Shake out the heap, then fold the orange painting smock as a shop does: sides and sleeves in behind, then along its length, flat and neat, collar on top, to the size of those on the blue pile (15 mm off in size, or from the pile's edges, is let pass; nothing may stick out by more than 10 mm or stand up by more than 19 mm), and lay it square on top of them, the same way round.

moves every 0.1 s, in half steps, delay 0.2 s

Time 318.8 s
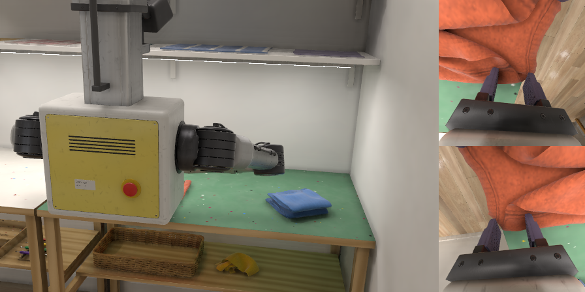C517 R457666590494600501514500599048e541612585 L426666595506600499486500401048e344605606

R498508501498500501490 L499508498498500501494
R500508500498500501490
R500508500498500501490
hold
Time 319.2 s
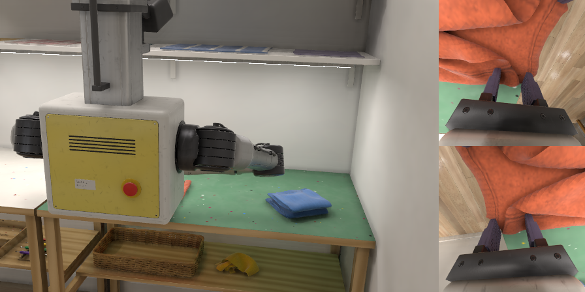C517 R457667591494600501514499599047e541612585 L426667596506600500486501401039e344605606

hold
R498508492497500499503
R499508494497500499495 L499510494497500499493
R500508496498500501490
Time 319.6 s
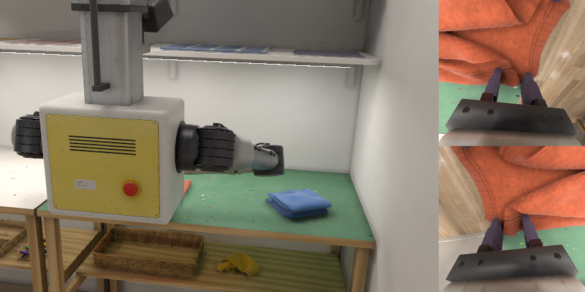C517 R457667592494600502514499599038e541612585 L426667596506600500486501401039e344605606

R500508496498500501490
R500508496498500501490 L499508494498500501504
hold
R499508491496500500503
